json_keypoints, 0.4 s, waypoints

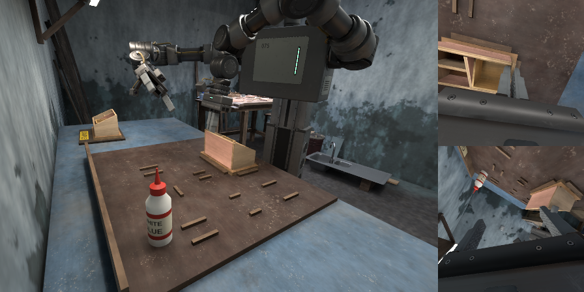R 567 -183 201, 22 84 -50, -78 -16 -61, 104. L 459 -66 103, 20 -6 -98, -29 -96 0, 5. Base. Camera 990 380 292, -75 -57 -33, -62 78 5
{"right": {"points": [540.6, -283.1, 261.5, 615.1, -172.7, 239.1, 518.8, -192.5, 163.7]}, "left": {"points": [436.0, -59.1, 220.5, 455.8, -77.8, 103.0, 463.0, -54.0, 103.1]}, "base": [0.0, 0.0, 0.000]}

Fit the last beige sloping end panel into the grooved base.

{"right": {"points": [540.6, -283.1, 261.4, 615.0, -172.7, 239.0, 518.7, -192.6, 163.6]}, "left": {"points": [436.1, -58.9, 215.9, 456.6, -75.3, 98.4, 462.4, -56.2, 98.4]}}
